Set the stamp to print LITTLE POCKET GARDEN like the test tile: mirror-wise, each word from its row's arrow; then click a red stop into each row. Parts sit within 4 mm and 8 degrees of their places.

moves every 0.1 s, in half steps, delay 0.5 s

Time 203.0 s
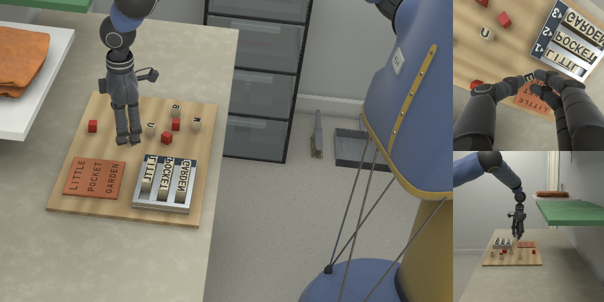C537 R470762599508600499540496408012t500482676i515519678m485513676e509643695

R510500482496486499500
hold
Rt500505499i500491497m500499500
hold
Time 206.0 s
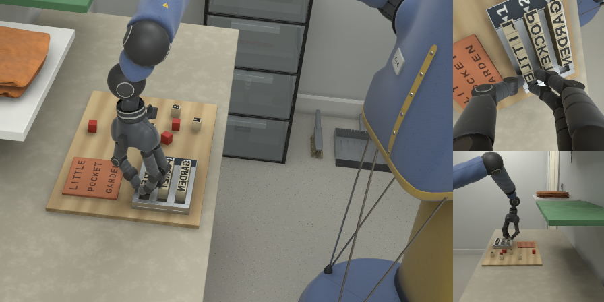C537 R482772571515599499586487451011t500482676i515519678m485511676e508647669

Rt500498500i500502500m500503500
Rt500497500i500503500m500504500
Rt500496500i500504500m500505500
Ri500504500
Ri500505500
R503496497
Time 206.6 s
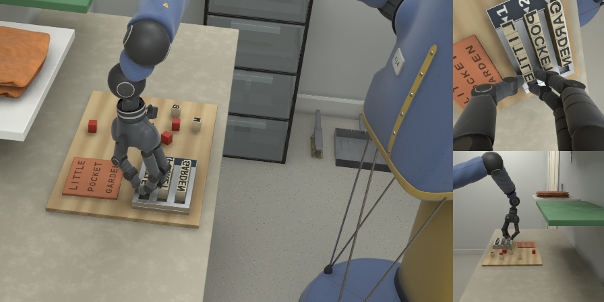C537 R482772571515599499586487451013t500481677i515520679m485512676e508646670

R503486499i500505501
R504472501i500505501
R504464508502504501500m500501500
R507466519502512501500i500499500m500503501
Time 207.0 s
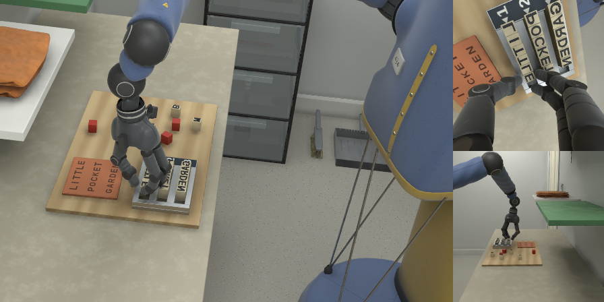C537 R482772571515599499586486451020t500477677i515521678m485516676e508647670

R511478545505528504500i500497500m500504501e500490546
R514490576507544504500m500504502e497498579
R521496607507562504500i500498500m500503501e495508611
R525498627508576507500e498514634
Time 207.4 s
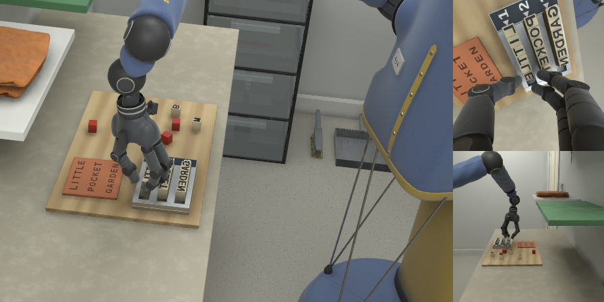C537 R482768572515599499586487450023t500476677i515526678m485517676e508645670

R529498637508584507500i500499500e507516640
R529498637508584507500m500501500e514518638
R528500639506584506500e522520639
R527504636506582506500e530516633
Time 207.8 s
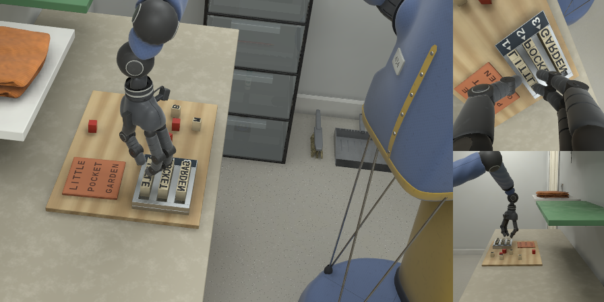C537 R484765584512599499571491430024t500476677i515524678m485521678e509642680

R526510625505576506500e539494611
R524514606505566506500e537492589
R517510574503548503500e526502565
R511508545502528501500e514512542
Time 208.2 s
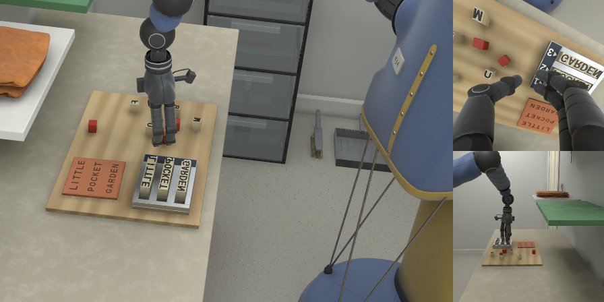C537 R490765613506600499519498402024t500476677i515523678m485522678e510645711

R504502520502514501500
hold
hold
hold
